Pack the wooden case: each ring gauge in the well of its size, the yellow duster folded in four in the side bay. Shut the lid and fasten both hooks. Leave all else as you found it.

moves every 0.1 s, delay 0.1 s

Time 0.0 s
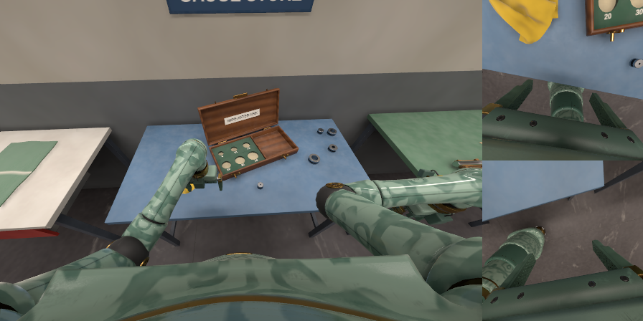C553 R629634288499600500600501503110e559593286 L466643321500600500600500502110e434608259

hold
L500499501
L499494506503501500500e494497505
L498487513507502501500e484493511
L496480520510503502500e474488518
L495475524513504502500e466481524
L493472525515505502500e457473526
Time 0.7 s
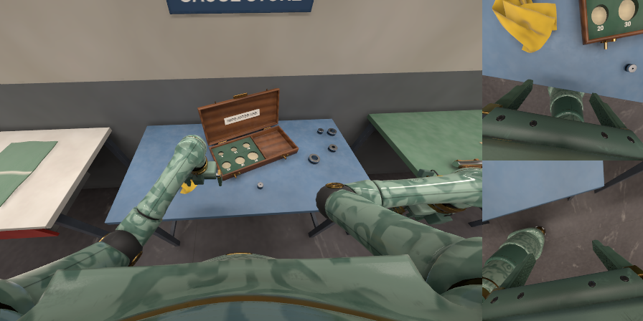C553 R629634289499600500600501503110e559593286 L465638326498600509600502500110e428605264

L488471522515506502500e450465526
L482474517513506502500e446457524
L475478510510506502500e444449519
L467483503508504502500e444444510
L460488495505501500500e445442500
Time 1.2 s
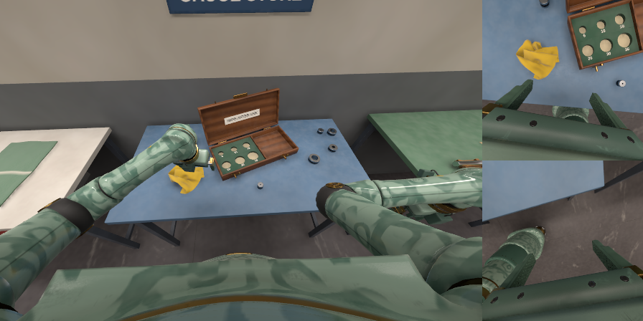C553 R629634288499600500600501503110e559593286 L458625336496594533599508491110e403586276

L456492488502498499500e450444491
L455494483499496497500e457449484
R500499499 L459496481498495496500e464456479
L464497480497494495500e471464477
L473497482498494495500e480473480
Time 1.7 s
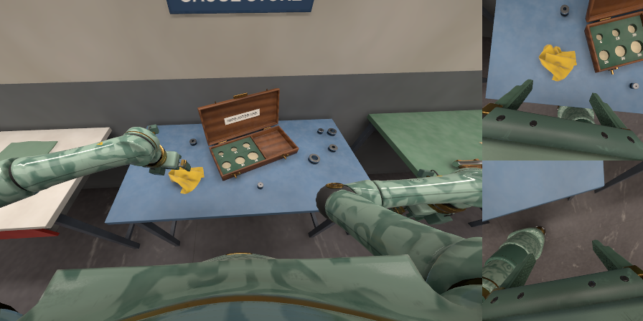C553 R629634288499600500600501503110e559593286 L436621331496593537600506495110e378559271

L481498486498494496500e486482484
L490499492e493490491
L497500497499499499500
hold
hold
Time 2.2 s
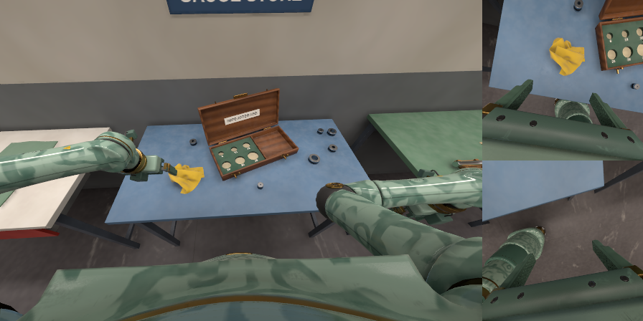C553 R629634288499600500600501503110e559593286 L427620325499594534600500503110e372551264

hold
hold
R499500501
R498501504501500501500
R496503507503500501500
R494504511505500502500
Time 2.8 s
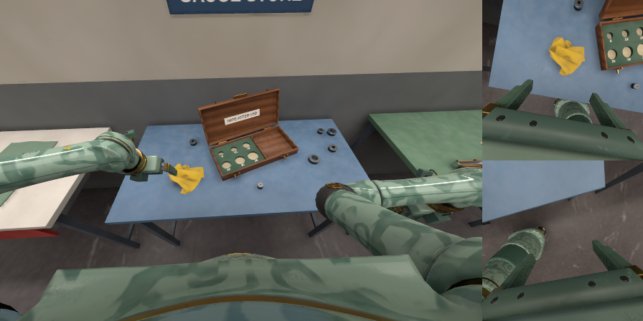C553 R628634290499600501600501503110e559593286 L427620325499594534600500503110e372551264

R491505515506501503500
R488505519507501504500
R486505523509500505500
R484505528510500505500
R482504532511499505500e493501499
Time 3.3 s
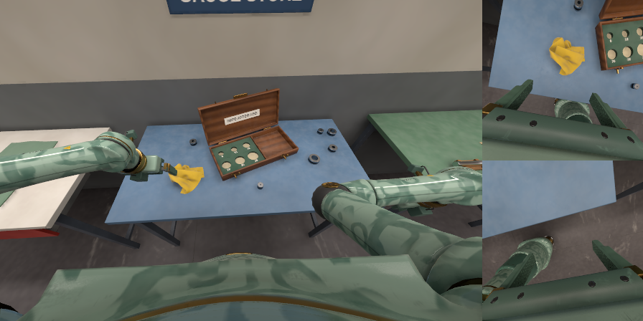C553 R623637299492599514600508503110e557593286 L427620325499594534600500503110e372551264

R481500537512497505500e493502498
R482496542512494503500e495502497
R484492544510490500500e496502497
R488490540507487497500e499503497
R490489537506486494500e500504497
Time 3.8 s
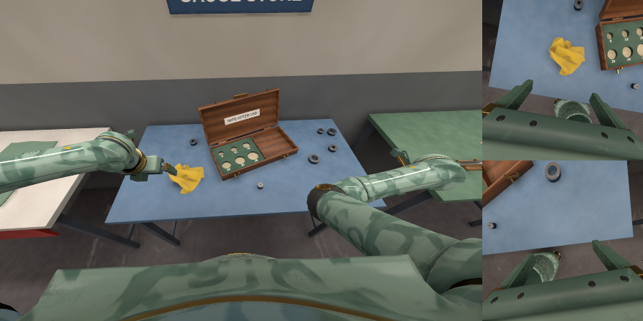C553 R614635320485594531598511515110e553593285 L427620325499594534600500503110e372550264

R489489536505485493500e501504496
R486489537505484492500e501504495
R481489537505483492500e501504495
R475491537504482492500e500504495
R469493536504481493500e500505495
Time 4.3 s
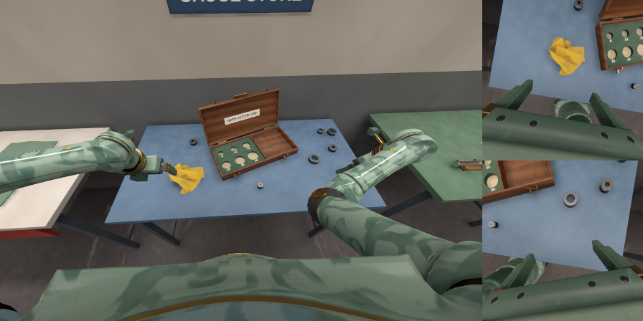C553 R606630340488593535590496543110e554595283 L427620325499594534600500503110e372550264

R464496534504480493500e501505494
R458499532503479493500e500505493
R453503528502479494500e500505493
R454508521501480492500e502507491
R468513511499481487500e507510488
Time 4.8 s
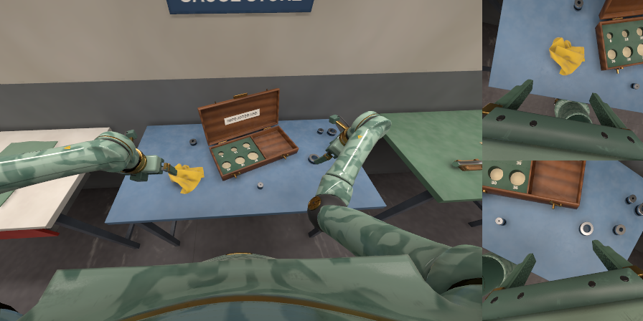C553 R585629357487593534568484572110e554598280 L427620325499594534600500503110e372550264

R495517497496485477500e515514482
R528515485495489466500e524518475 L500499499
R552508478496491456500e532519469
R558498475497489451500e538517463
R549490476497486449500e540514460
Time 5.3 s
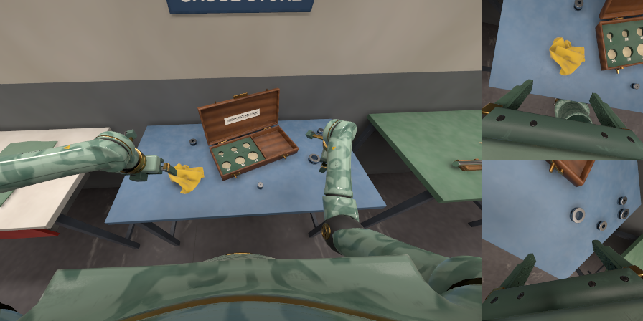C553 R594635352534590528533461586110e564605270 L427620325499594534600500503110e372550264

R533485478498481449500e541510457
R513485479498476452500e542506455
R493489478498471454500e543500453
R474496474498467458500e542494453
R456506467497462463500e542488454
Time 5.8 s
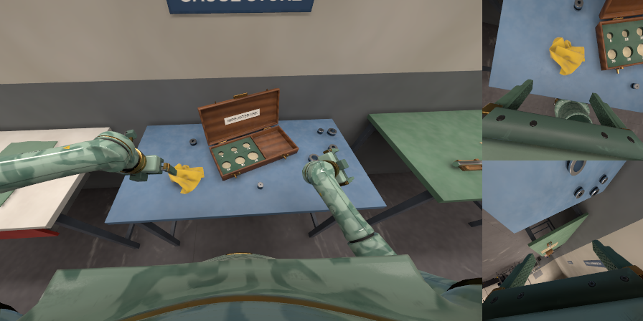C553 R602629340577537552459466585110e585609247 L427620325499594534600500503110e372550264

R440514456495457468500e543482455
R425512455496449472500
R421497476500447478500e535477481
R429481504504454484500e524484501
R436471520506459486500e516489513
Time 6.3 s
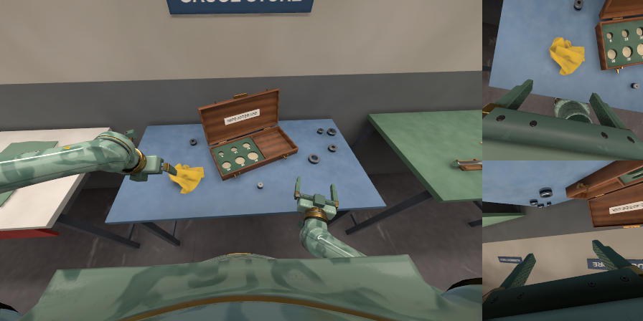C553 R567631324523509597403505522110e606600227 L427620325499594534600500503110e372550265

R440469521507462487500e514490518
R442471513507463487500e513489519
R445476503506463486500e512489518
R449481495504464484500e512488517
R455487488504465483500e512488517
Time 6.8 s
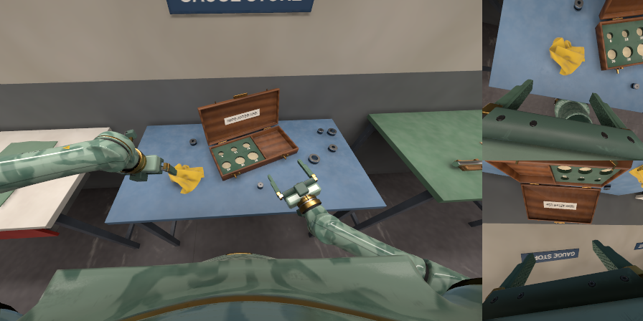C553 R536617330458501591414531460110e612595235 L427620325499594534600500503110e372550264

R461492482503465481500e512487517
R468499476502466480500e511487516
R477503472502467479500e510486515
R486507470502469478500e509486514
R496511470502470476500e509486514
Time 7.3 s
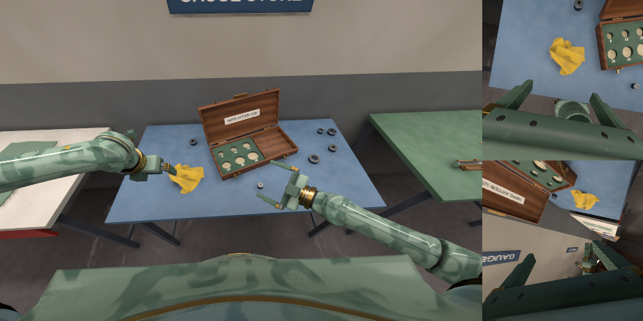C553 R519617317417521552467556424110e618589242 L427620325499594534600500503110e372550264

R505514471501471475500e509486514 L500500500
R515516473501473473500e508486513
R524516476501475473500e508486511
R532515479502477472500e508486510
R540514483502478472500e508486510
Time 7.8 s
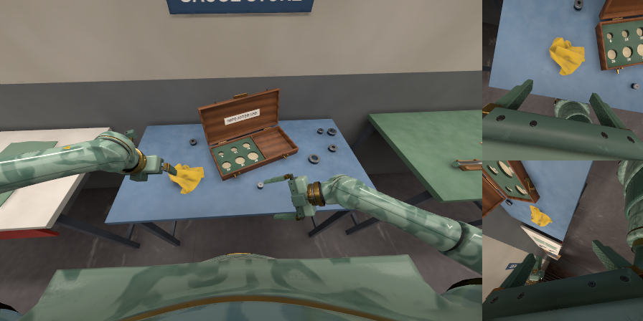C553 R525626302422561512533557425110e623581248 L427620325499594534600500503110e372550264

R546511488502480471500e507486509
R552508493503481470500e506486509
R556503497503482470500e506486508
R558498501504484470500e505486507
R559493506504485471500e505487506
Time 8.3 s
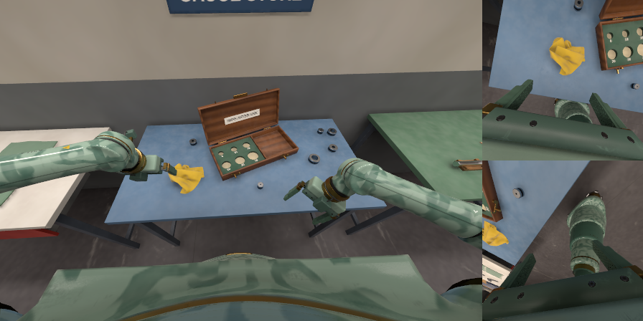C553 R551632296462592495579530447110e627573251 L427620325499594534600500503110e372550264

R560488510505486471500e504487506
R559483513505487471500e504488506
R558477515506488471500e504488505
R555473518506489472500e504488505
R550468524508488473500e503487507
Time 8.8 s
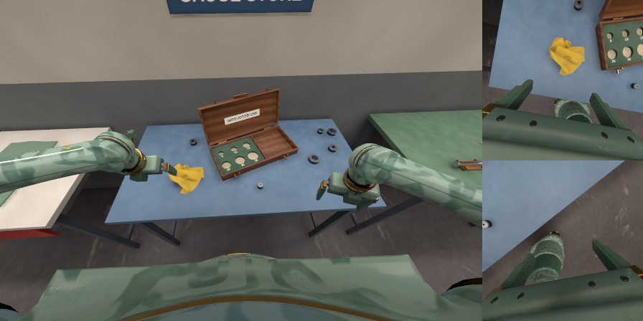C553 R582625301514599501594487468110e630566253 L427620325499594534600500503110e372550264

R531473526508489481500e501487511
R504487524506491493500e499490515
R485499520504494503500e496493517
R476505518504495507500e496494516
R474506517504495509500e496494514
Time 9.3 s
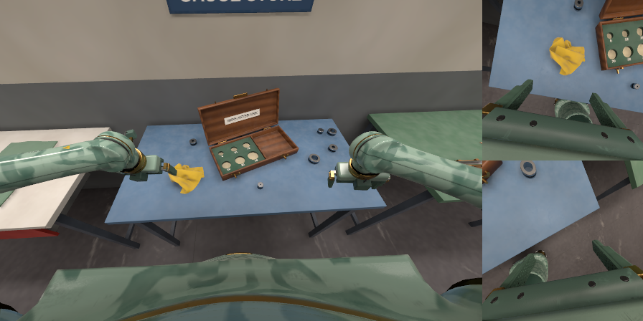C553 R589617312530594515594473481110e630560258 L427620325499594534600500503110e372550264

R475505516504494509500e497492513
R478504515504494509500e498491511
R480503515504494508500e498491510
R481501514504494507500e498491509
R483500513504495506500e499491508
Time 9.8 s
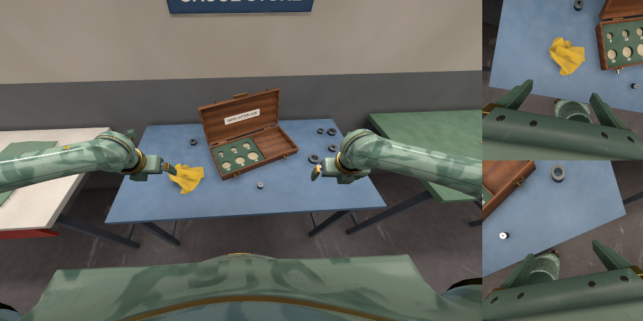C553 R577620320515596524599487490110e629557265 L427620325499594534600500503110e372550264

R486500512504495506500e499491507
R488500511504495505500e499494505
R490499509503496504500e499493505
R491499508503496504500e499494504
R493499507503496503500e500494503
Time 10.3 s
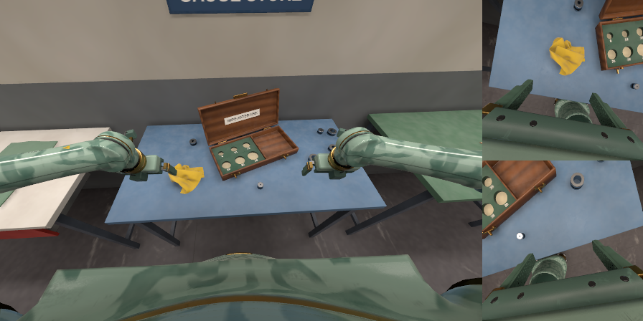C553 R570620326504595530600496498110e628553269 L427620325499594534600500503110e372550264

R494499506503497502500e500494503
R495498505502498502500e499496503
R497498504e500496502
R498499502501499501500
hold
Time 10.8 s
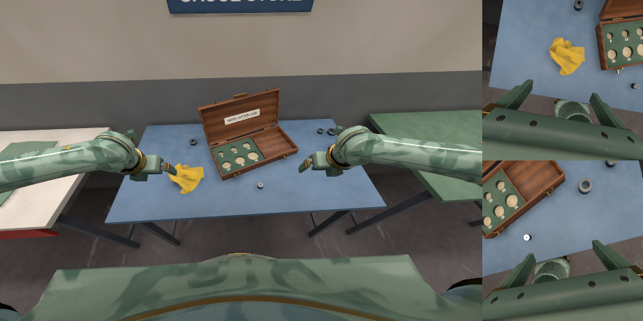C553 R568620329500594534600500502110e627550271 L427620325499594534600500503110e372550264

R499500500
hold
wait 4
Re501501499 L500499500e499501500
Re501503499 Le499503500
R500499500e502504499 Le499504500
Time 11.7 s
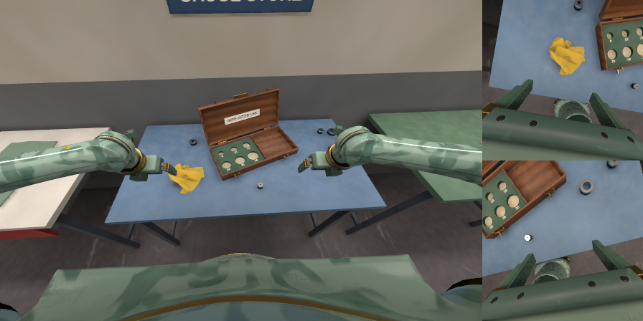C553 R567620329499594534600500502110e627550271 L427620325499594534600500503110e372550264

R500498500e502504499 Le499505500
Re502505499 Le498506500
Re502507499 Le498507500
Re502508499 L500499499e498508500
Re502508500 Le498508500
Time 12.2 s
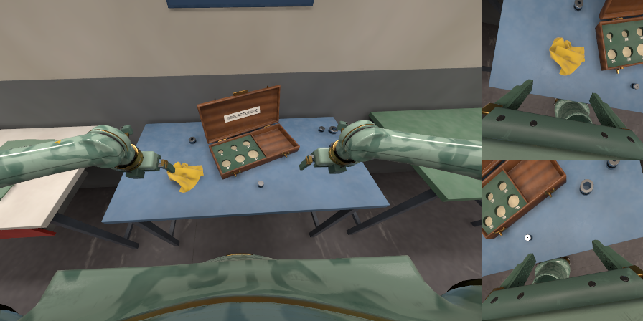C553 R567614328499594534600500503110e628548270 L427615324499594534600500503110e371548263

Re502509500 Le498509500
R500499500e502510500 Le498510500
Re502511500 L500499500e498511500
R500499500e502512500 Le498512501
R499499500e502513500 Le498513501
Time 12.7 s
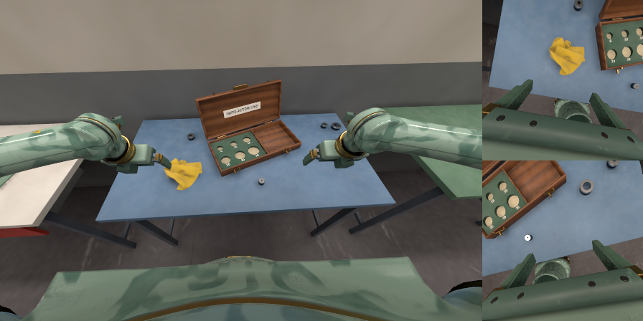C553 R567606327499594534600500503110e629544269 L427606323499594534600500503110e370545262

Re502513501 Le498513501
Re502514501 Le499514501
R499499500500500501500e502513501 Le499513502
Re501513501 Le499513502
Re501513502 Le499513502
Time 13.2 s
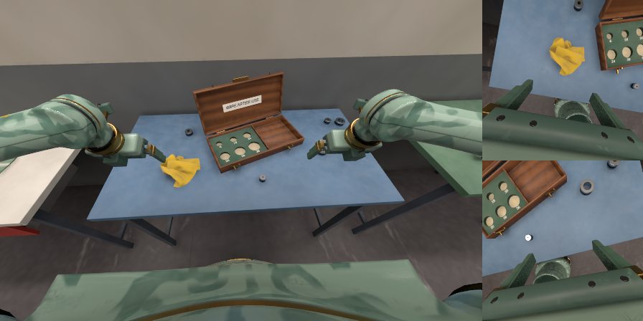C553 R567595325499594535600500503110e630541268 L427595321499594534600500503110e369541260

Re501513503 Le499513503
R500500500e501515503 L500500500e499514503
Re500515504 Le499515503
Re500515504 Le499515504
R499500500e500515505 Le500515504
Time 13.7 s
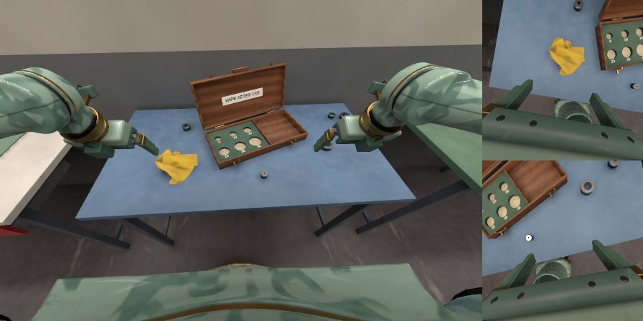C553 R567583322499594535600500503110e631536266 L427583318499594534600500503110e368536259

Re500514505 Le500514504
Re500514505 Le500514505
Re500514505 Le500514505
Re499515505 Le500515506
Re499513505 Le500512506
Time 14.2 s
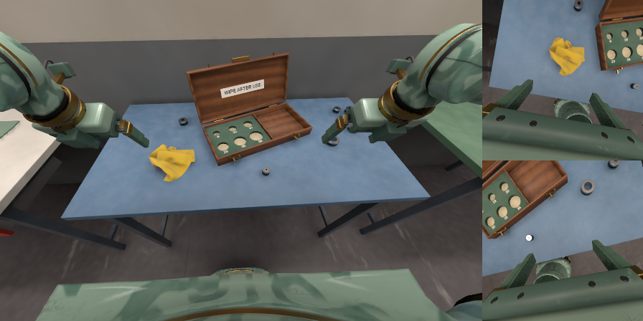C553 R567571318499594535600500503110e631532264 L428571315499594534600500503110e368532257

Re499513506 Le501513506
Re499513506 Le501513506
R499500501e499511505 Le500511506
Re499509505 Le500509505
Re500510505 Le500509505
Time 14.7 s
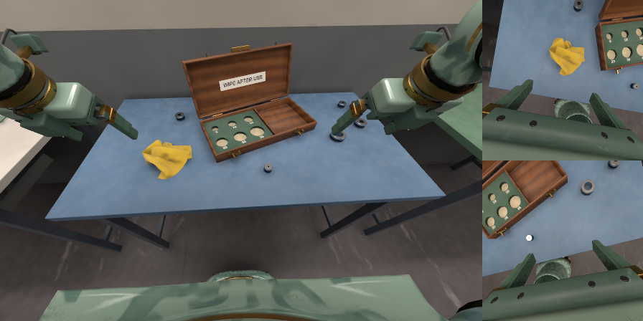C553 R568560315499594535600500503110e631528263 L428560311499594534600500503110e368528256

Re500510505 Le500510506
Re499508503 Le500509505
Re499508503 L500501500e501507503
Re499508504 Le501507504
Re499508504 Le501507504
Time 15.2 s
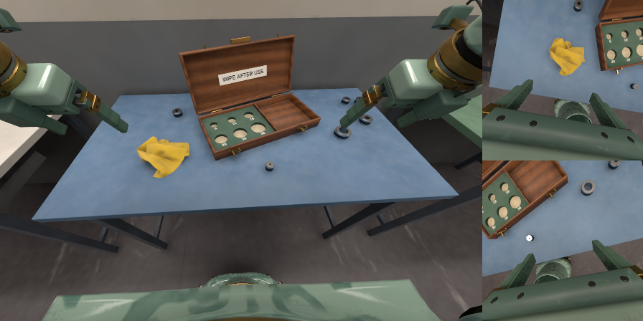C553 R568553312499594535600500503110e630525262 L428553308499594534600500503110e369525255

Re499506502 Le500505504
hold
hold
Re500502500 Le500502502
hold
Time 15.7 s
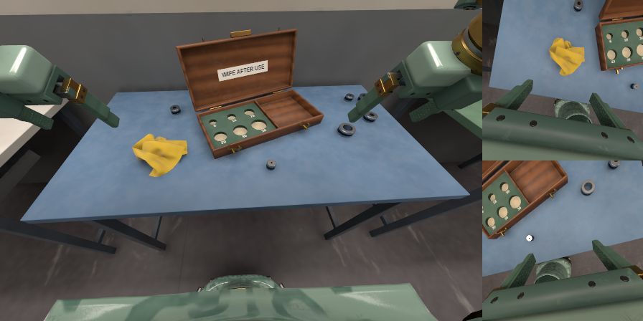C553 R568548310500594535600500502110e630522262 L428548306499594534600500503110e369522254

hold
hold
hold
hold
B500497503
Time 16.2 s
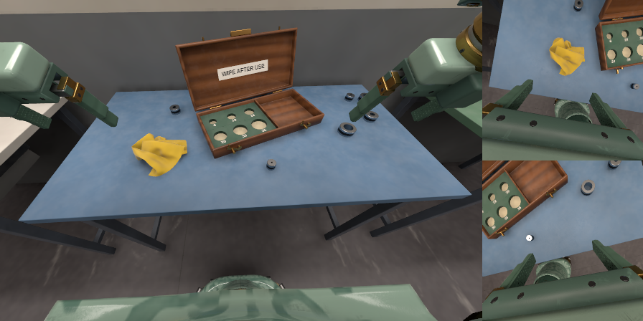C553 R568547309500594535600499502110e630522261 L428547305499594534600500503110e369522254

B501489511
B503478522
B505467532
R502501501499500501500 B507457541
R501501500 B508449549
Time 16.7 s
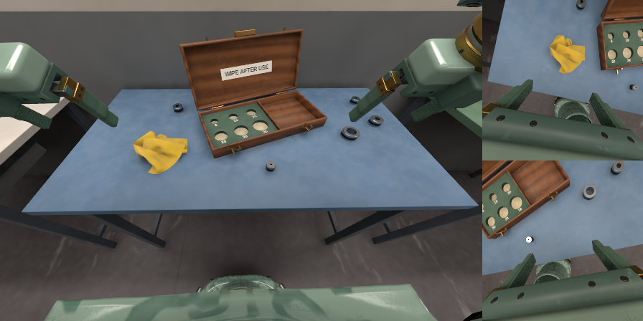C553 R568547309500594535600499502110e630522261 L428547305499594534600500503110e370522254

B509444554
B510440558
B510438560
B510440558
B510442556
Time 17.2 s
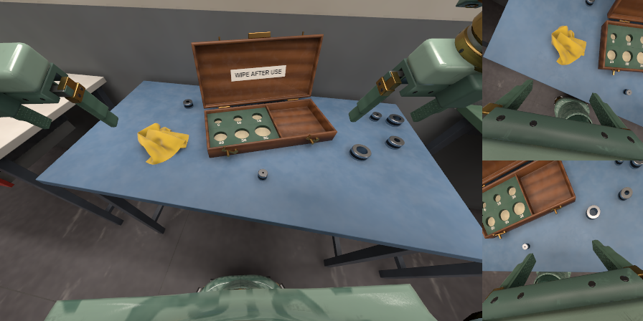C553 R568547309499594534600500502110e630522261 L428547305499594534600500503110e369522254

B509447551
B507456542
B505465534
B503475524
B501487512
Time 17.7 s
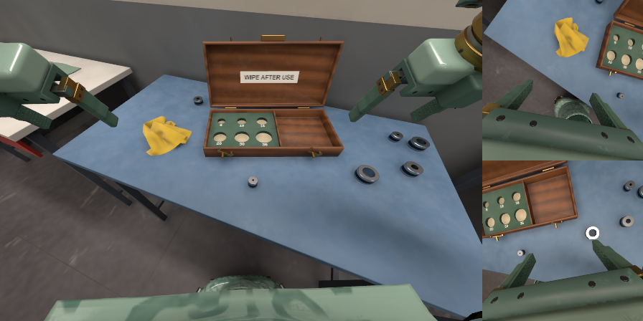C553 R568547309499594534600500503110e630522261 L428547305499594534600500503110e369522254

hold
hold
hold
hold
hold
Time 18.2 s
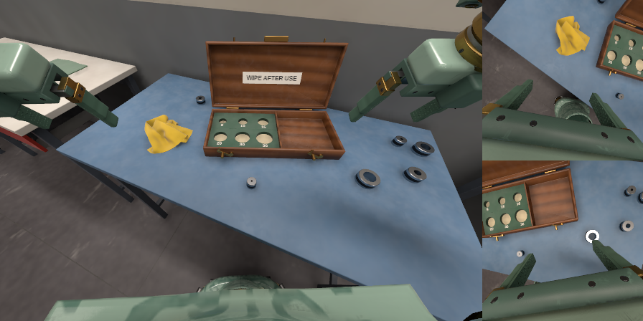C553 R568547309499594534600500502110e630522261 L428547305499594534600500503110e369522254

hold
R501500500
R507501501
R516503503500499500492
R530506507501498500500
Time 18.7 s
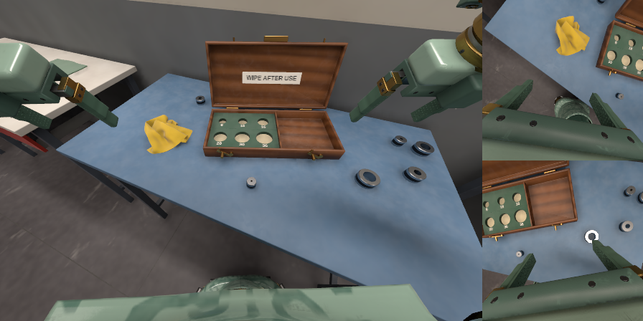C553 R569548309499594534600500503110e631522260 L428547305499594534600500503110e369522254

R542509511501497500487
R550511512501497500500
R552510512501497500494
R553510513501497499500
R553511513501497499493
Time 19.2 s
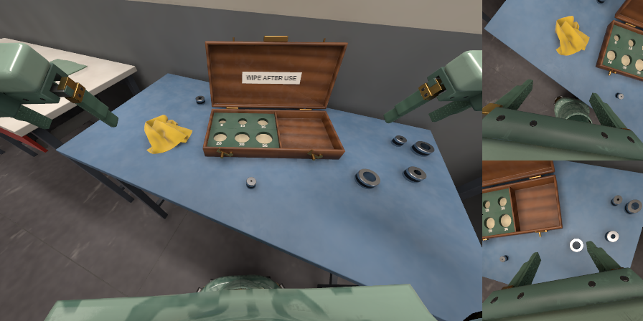C553 R590552315497594534600501508089e637530246 L428547305499594534600500503110e369522254

R552511513501497500500
R553511513501497500494
R552510513501497499500
R553511513502498499493
R553511513502498499500
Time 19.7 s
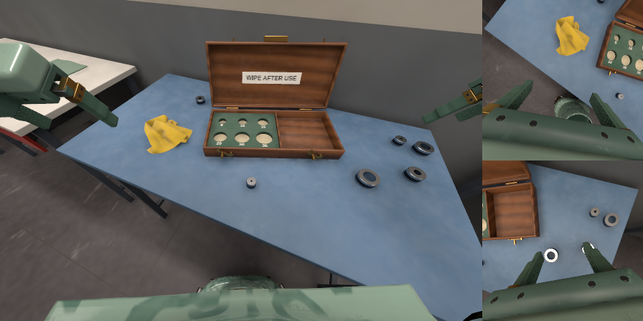C553 R617558322494594535599501514076e639533237 L428547305499594534600500503110e369522254

R553511513501497499493
R551512514501497499500
R548515516501497500500
R538521516501498499500
R526527516501499499500
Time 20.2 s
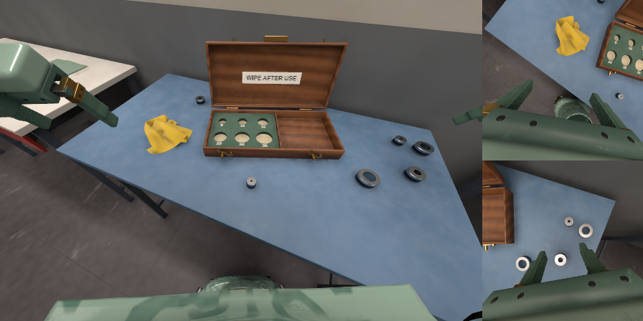C553 R645565330492593536598501519062e638534241 L428547305499594534600500503110e369522254

R513531515501499499500
R505533515501500499497
R499535515
R497535515
R496534514e497504514
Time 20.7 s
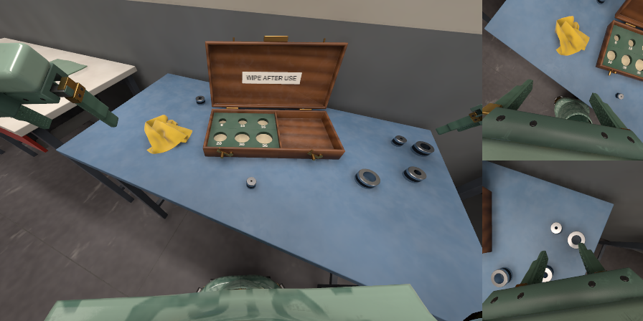C553 R652581338492593536598500521059e637537248 L428547305499594534600500503110e369522254

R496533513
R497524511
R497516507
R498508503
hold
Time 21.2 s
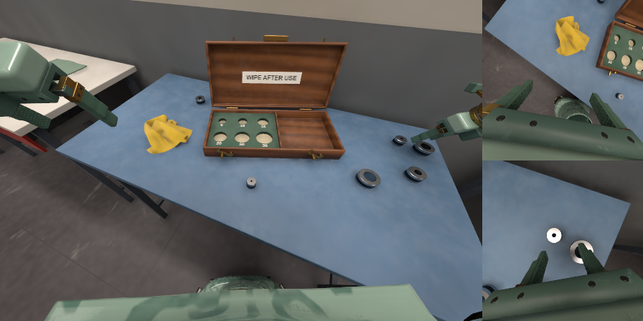C553 R651596344492593536598500521059e635539253 L428547305499594534600500503110e369522254

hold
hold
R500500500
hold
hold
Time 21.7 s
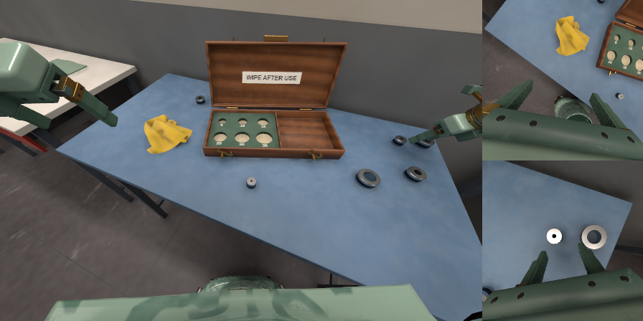C553 R650597344492593537598500520059e635539254 L428547305499594534600500503110e369522254

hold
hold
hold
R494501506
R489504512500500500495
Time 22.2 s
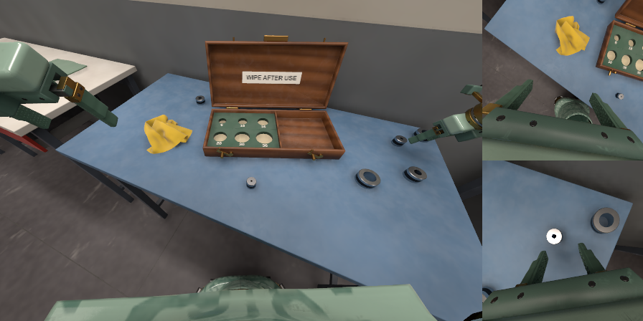C553 R650597344492593537598500521059e635539254 L428547305499594534600500503110e369522254

R488511516
R489517516500500500496
R493518512
R497515508
R500508503
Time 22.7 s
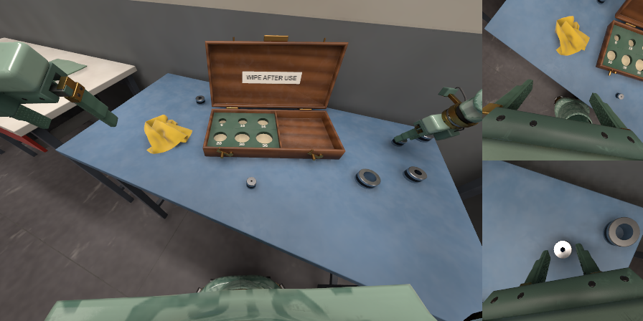C553 R645603351492593536598501521050e631542261 L428547305499594534600500503110e369522254

hold
hold
R500499500500500499475
hold
R499499500
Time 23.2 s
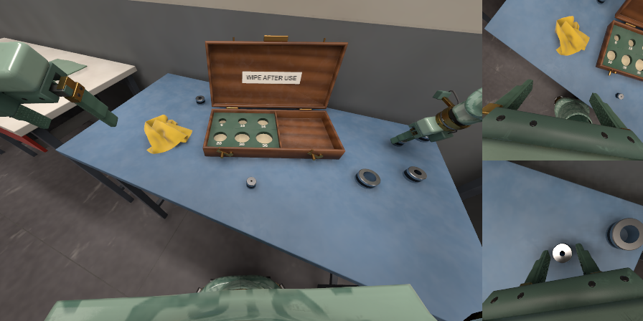C553 R645605352492593536598500521039e631543262 L428547305499594534600500503110e369522254

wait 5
R500499499
hold
R500498499
hold
hold
R500491499
R500482498
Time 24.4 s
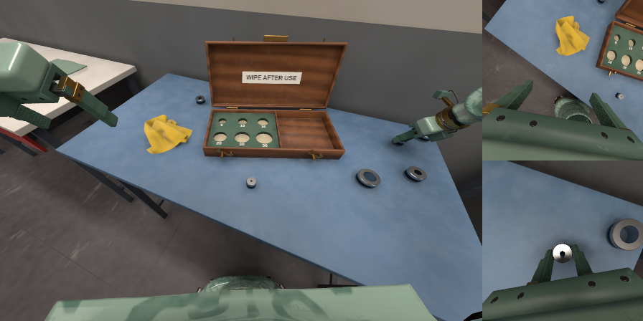C553 R645605352493593536598500521035e631543262 L428547305499594534600500503110e369522254

R499467497
R496455496
R484453498500500501500
R470460501
R457475505
